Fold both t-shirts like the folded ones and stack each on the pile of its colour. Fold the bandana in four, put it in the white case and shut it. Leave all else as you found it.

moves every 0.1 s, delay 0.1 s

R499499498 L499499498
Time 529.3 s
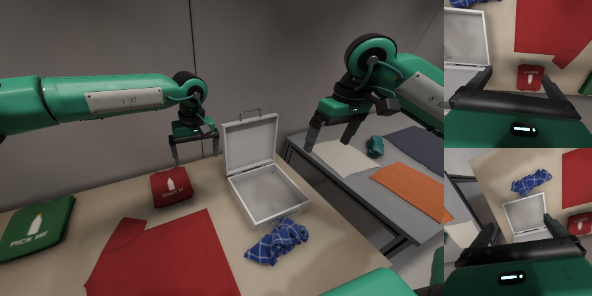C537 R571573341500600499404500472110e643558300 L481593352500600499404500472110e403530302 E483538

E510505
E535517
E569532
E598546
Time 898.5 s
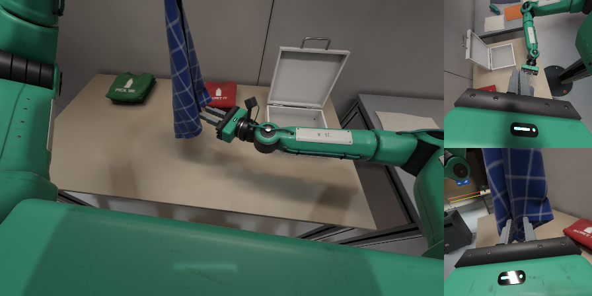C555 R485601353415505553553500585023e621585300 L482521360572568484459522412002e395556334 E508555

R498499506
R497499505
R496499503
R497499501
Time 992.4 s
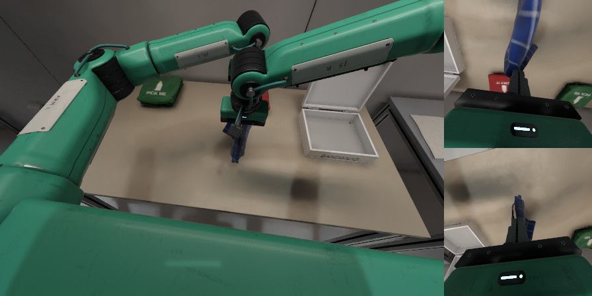C555 R514604332502599514401500515002e598516308 L521604374501599510401500515002e431562343 E508555

hold
hold
hold
hold
hold
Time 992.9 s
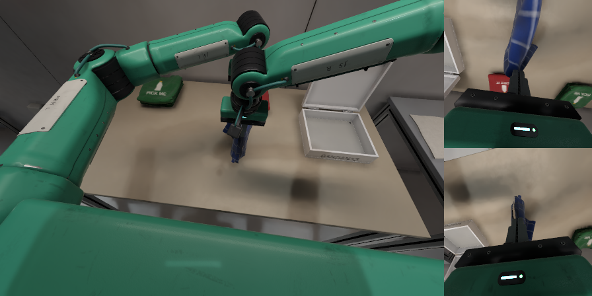C555 R514604332502599514401500515002e598516308 L520604374501599510401500515002e431562343 E508555

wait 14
R499499499 L499499499
R497496500 L497496500
R494492501 L494492501501500500500
R491487502 L491486503
R489484502501500500500 L489484503501500500500
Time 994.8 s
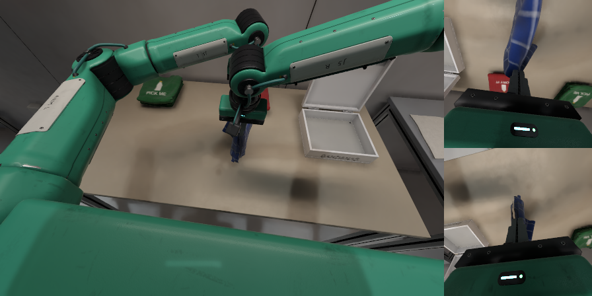C555 R513603332502599514401500515002e597515309 L519603374501599511401500515002e430562343 E508555

R489483502 L489484503e493498499
R490485503501500500500 L490486503501500500500
R492489502 L493489502
R495493500 L495492501
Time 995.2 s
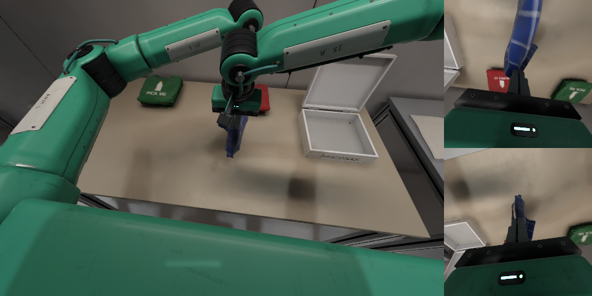C555 R509597334502599515401500515002e594513309 L515597376502599512401500515002e427560343 E508555

R498495500
hold
hold
R500500498
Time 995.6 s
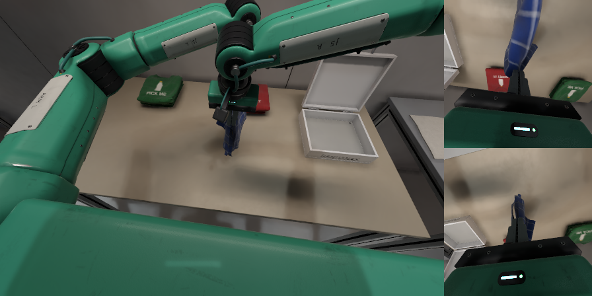C555 R508595335502599515401500515002e593512309 L514595377501599512401500515002e426559343 E508555

hold
hold
B500499500
B501494499
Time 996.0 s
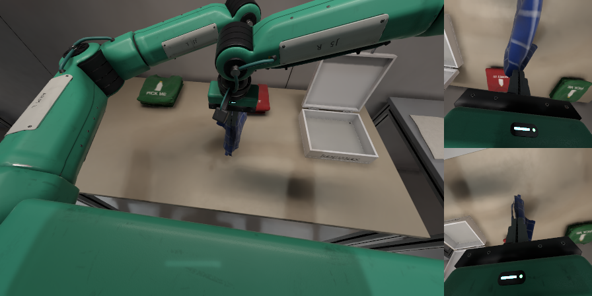C555 R507595335502599515401500515002e593512309 L514595377501599512401500515002e426559343 E508555

B504486497
B506477494
B508468492
B510459490
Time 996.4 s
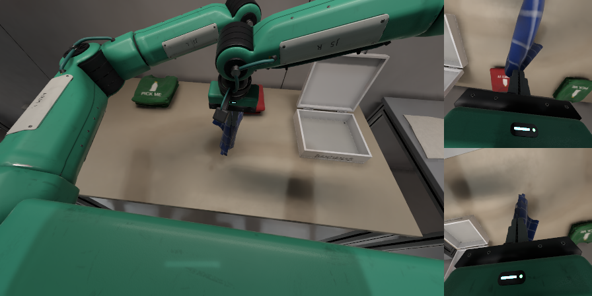C555 R508595335502599515401500515002e593512309 L514595377502599512401500515002e425559342 E508555

B512452489
B513446488
B514440486
B515436485
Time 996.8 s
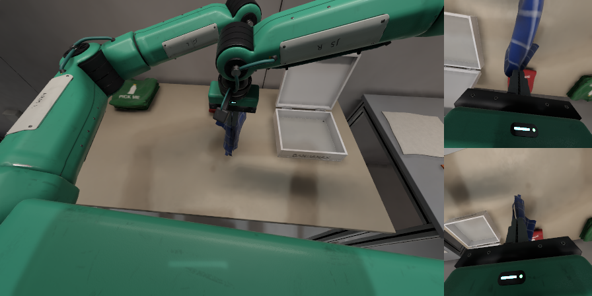C555 R508595335502599515401500515002e590512309 L514595377502599512401500515002e423559342 E508555

B516433484
B516431483
B516431483
B516432484
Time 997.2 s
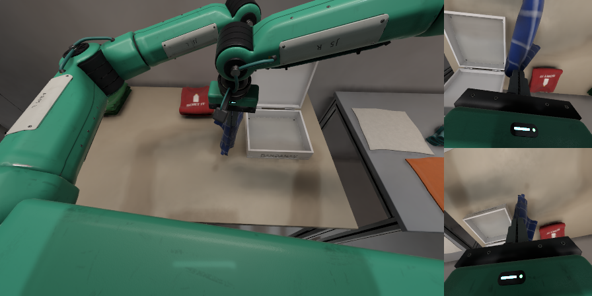C555 R507595335502599515401500515002e589512309 L514595377501599512401500515002e421559342 E508555

B516434485
B515437485
B514442486
B513448487
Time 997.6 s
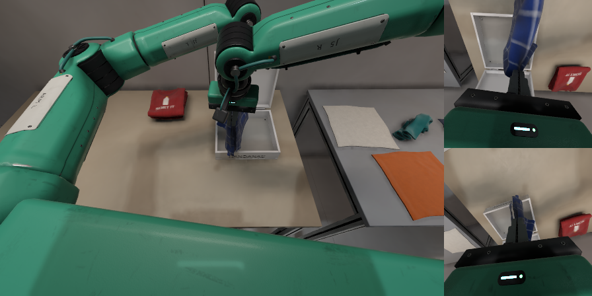C555 R507595335502599515401499515002e589512309 L514595377501599512401500515002e421559342 E508555

B511455489
B509462491
B507470493
L497498499 B506479495
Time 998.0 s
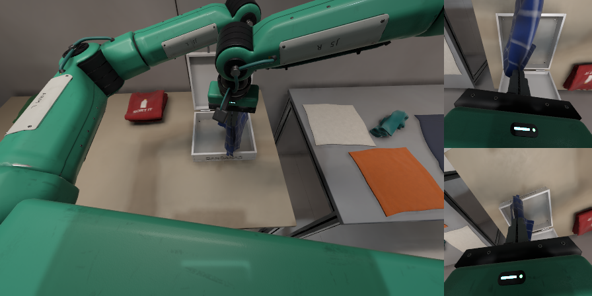C555 R507595334502599515401499515002e590512309 L513595377501599512401499515002e423559342 E508555

B503488497
hold
hold
hold
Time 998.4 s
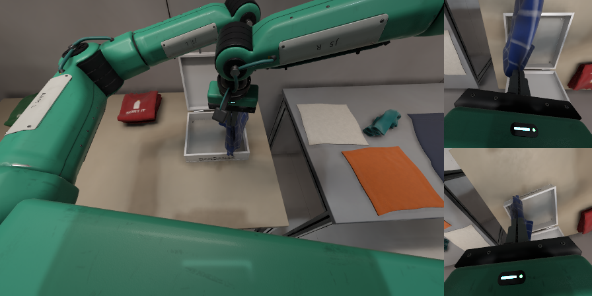C555 R507595335502599515401499515002e592512309 L513595377501599512401500515002e425559343 E508555

hold
hold
hold
hold
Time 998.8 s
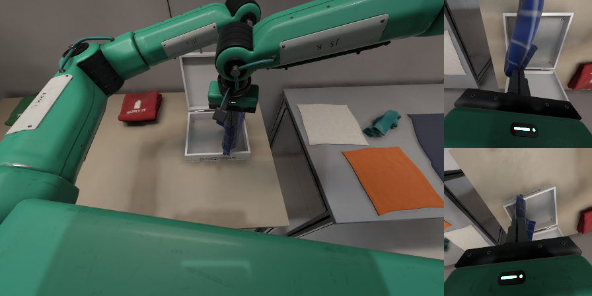C555 R507595335502599515401500515002e593512309 L514595377501599512401500515002e426559343 E508555

hold
hold
hold
L500499499
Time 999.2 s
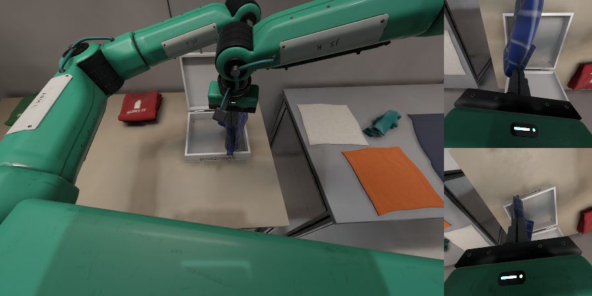C555 R508595335502599515401500515002e593512309 L514595377501599512401500515002e426559343 E508555

hold
hold
hold
hold
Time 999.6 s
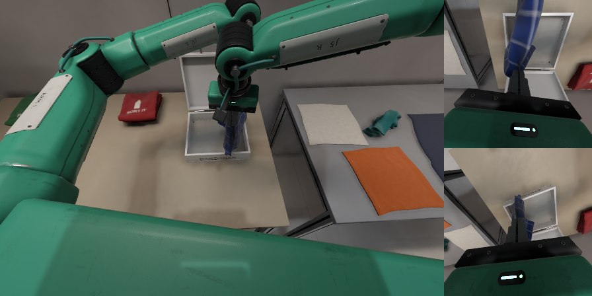C555 R507595335502599515401500515002e593512309 L514595377501599512401500515002e426559343 E508555

hold
hold
hold
hold
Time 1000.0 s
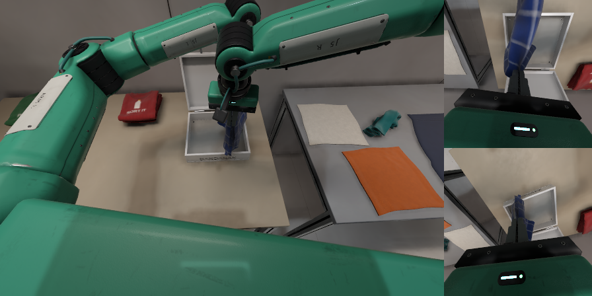C555 R507595335502599515401500515002e593512309 L514595377501599512401500515002e426559343 E508555

hold
hold
hold
hold
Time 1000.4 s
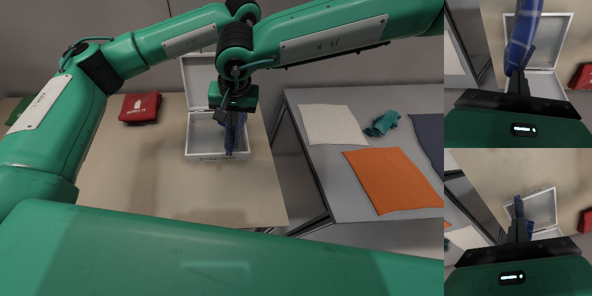C555 R507595335502599515401500515002e593512309 L514595377501599512401500515002e426559343 E508555

hold
hold
hold
hold
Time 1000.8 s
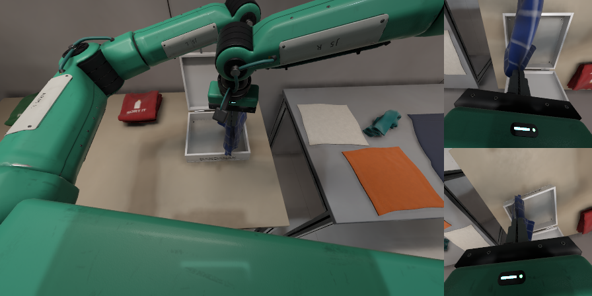C555 R507595335502599515401500515002e593512309 L514595377501599512401500515002e426559343 E508555

hold
R497499501500498500500 L495499501500499500500
R493499503500497500500 L488499503500497500500
R488500506500495500500 L481499506500495500500
R484500508500494500500 L476499509500494500500
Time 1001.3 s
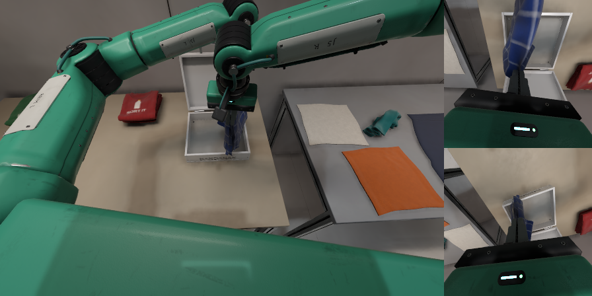C555 R506595336501599515401500512002e592513309 L511595378501599512401500513002e424559343 E508555

R482500509500494500500 L474500510500494500500
R482499509501494500500 L474500510500494500500
R482499509501495500500 L475500509501494500500
R482500509500495500500 L475499509501495500500
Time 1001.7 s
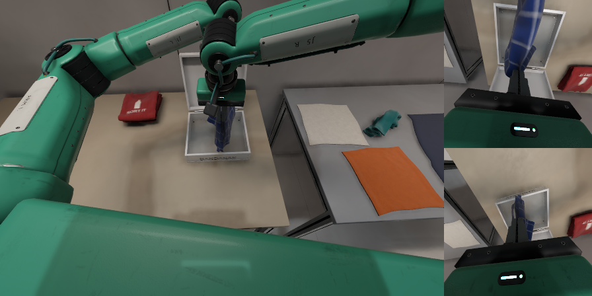C555 R499595340500599515400500504002e586515312 L501595382500599511400500504002e416559341 E508555

R481500509500496500500 L475500510500496500500
R480500510501497500500 L475500511500497500500
R479501510 L475501510
R479502509e478505505 L475501510
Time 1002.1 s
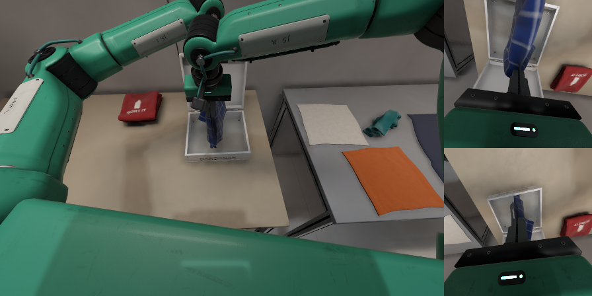C555 R491595345500599515400500498002e579517315 L490596387500599512400500498002e409559339 E508555

R479503509e477506505 L476503510
R478504510e477508505 L476504510501499500500
R477506510 L477506510
R478507510501500501500 L478507510501500501500
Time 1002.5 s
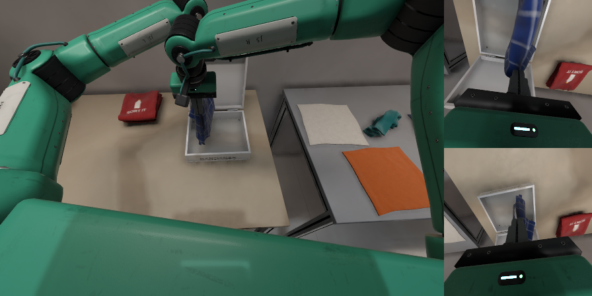C555 R482597349500599516400500497002e569519317 L480597392500599512400500497002e402560337 E508555

R480507509 L481507509
R483507507 L484506507501500500500
R488505504501500500500 L488505505
R492503502 L492503503501500500500
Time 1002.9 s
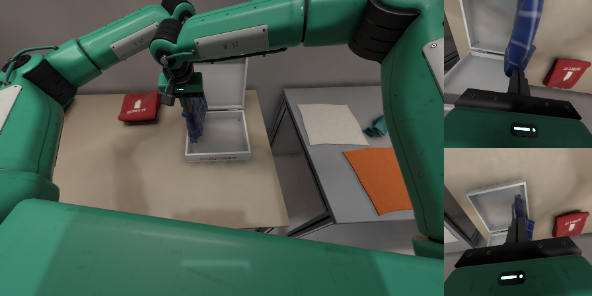C555 R473600354499599516400500497002e560523319 L472600396500599513400500497002e398561335 E508555

R496500501 L497500501
hold
hold
R501499498 L501499499
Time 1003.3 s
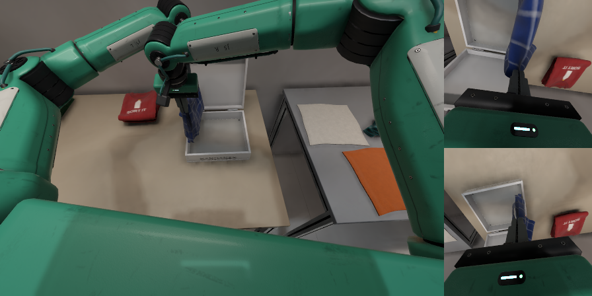C555 R470601355500599517400500497002e557524319 L469601398500599513400500497002e396562334 E508555

hold
hold
R502499498
L502499499
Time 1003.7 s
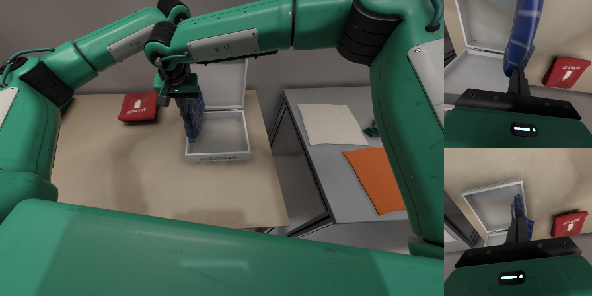C555 R470601355500599517400500497002e557524319 L469601398500599513400500497002e396562334 E508555

R502499498
hold
hold
hold
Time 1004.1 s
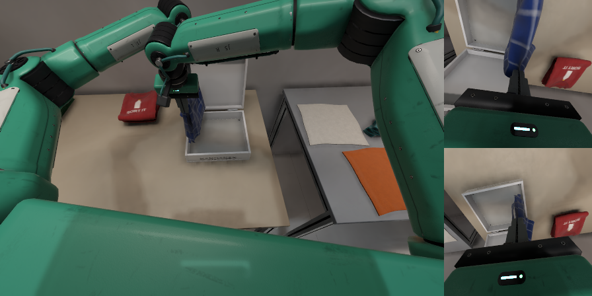C555 R471601355500599517400500497002e557524319 L469602398500599513400500497002e396562334 E508555

hold
hold
hold
hold
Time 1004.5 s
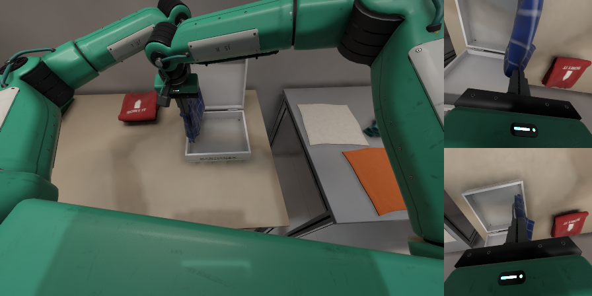C555 R471601355500599517400500497002e558524319 L469602398500599513400500497002e396562334 E508555

hold
hold
hold
hold
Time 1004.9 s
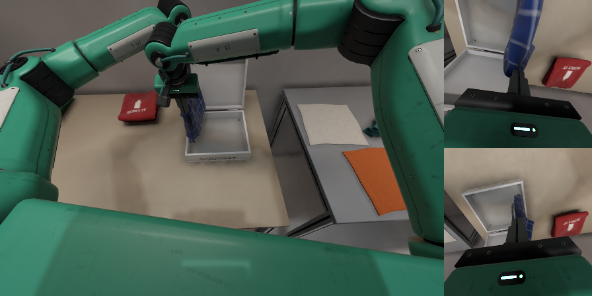C555 R471601355500599517400500497002e558524319 L469602398500599513400500497002e396562334 E508555

hold
hold
hold
hold
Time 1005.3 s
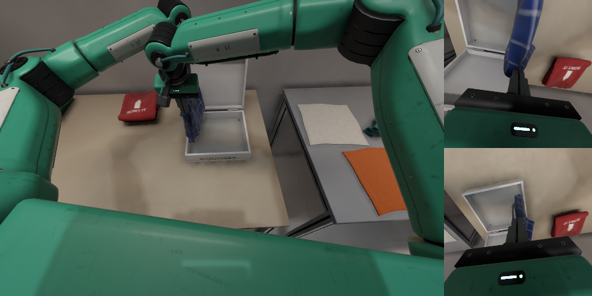C555 R471601355500599517400500497002e558524319 L469602398500599513400500497002e396562334 E508555

hold
hold
hold
hold
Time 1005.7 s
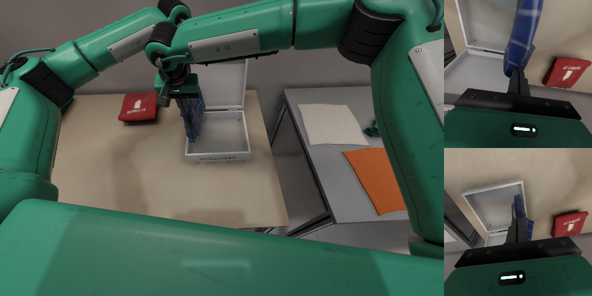C555 R471601355500599517400500497002e558524319 L469602398500599513400500497002e396562334 E508555

R501504498500500501500 L501504499501500501500
R501511498500500502500 L501511499
R501519499500500503500 L502519499500500503500
R502523499500500503500 L502524500500500504500
R507525499500499504500 L507524500500500505500
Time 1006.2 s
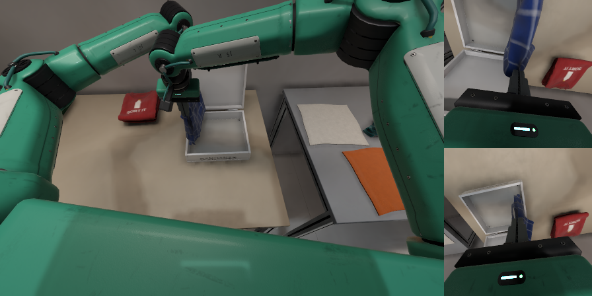C555 R471606355497599517400498497002e559527320 L469606398498599514400498497002e397564334 E508555

R512523499500499505500 L512522500500500505500
R517520499500500506500 L517520499500500505500
R519519499500500506500e523510502 L518519499501500505500
R519518499500500506500e525510501 L519518500501500505500
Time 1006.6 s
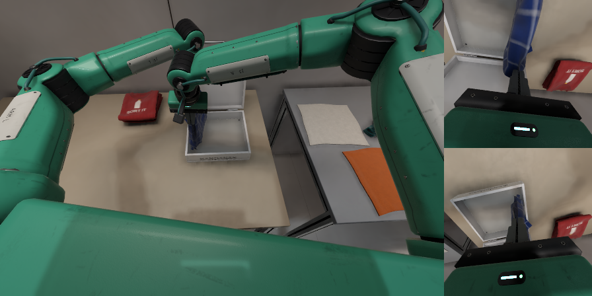C555 R475616355491598517400491497002e565533322 L474616398491599513400491497002e403567336 E508555

R519517499500500505500 L519517500500500506500
R519518499499500505500 L519518500500500506500
R519519499499500506500 L519518500500500505500
R519519500500500506500 L518519499500500505500
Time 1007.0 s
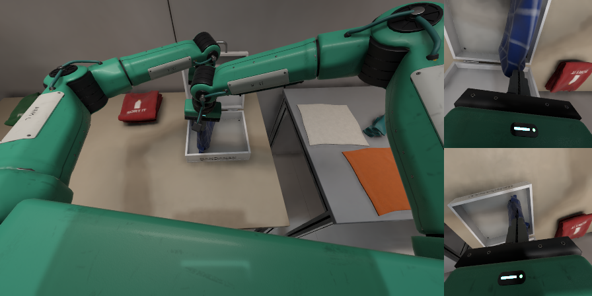C555 R482625355483597517401483497002e575538322 L481625398483598513402483497002e413570339 E508555

R518519499500500505500 L518519499501500505500
R518518499500500504500 L518519500501500505500
R518519499500500505500 L518518500500500505500
R518519500500500505500 L518518500500500505500
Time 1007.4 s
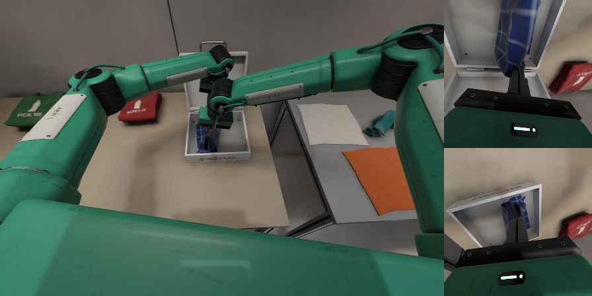C555 R490633355476596517403476497002e585544321 L489633398476596513403476497002e423573341 E508555

R519519500499500505500 L518519500500500505500
R518519499500500504500 L518519499500500504500
R518519499500500504500 L518518499501500504500
R518518499500500504500 L518518500501500504500
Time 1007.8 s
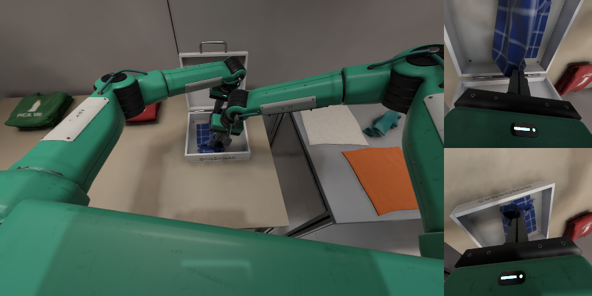C555 R497642356469594516405469497002e594551319 L496642399469594512405469497002e435576341 E508555

R519519500500500504500 L518519500500500503500
R519519500500500503500e516513493 L519519500500500503500
R519519500500500502500 L518518500501500503500
R519518500500500502500 L518517500501501502500
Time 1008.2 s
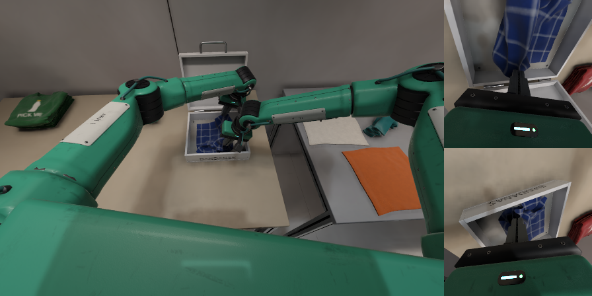C555 R505650356464592516407464497002e601557316 L504650399464593512407464497002e448580340 E508555

R519518499500500502500 L518517499500501502500
R517516499 L517516499
R515513499500500501500 L515514499501500501500
R511510499 L511510499
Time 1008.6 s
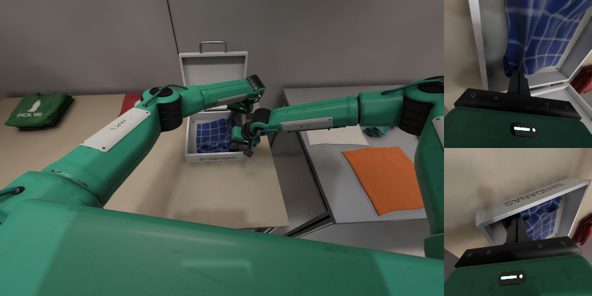C555 R513658356462591516408462497002e607562313 L512658399461591512408461498002e461584337 E508555

R507507499 L507506499
R503503499 L503502500
hold
L499499499500500500500
